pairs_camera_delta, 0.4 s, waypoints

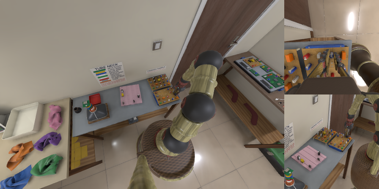R 387 -8 1089, 0 48 88, 32 83 -46, 13. Camera 1002, 0 -48 -88

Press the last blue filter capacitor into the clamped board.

position x=+0 y=+0 z=+0 rotation rx=-0.1 ry=+0.0 rz=+0.0 grip=+11
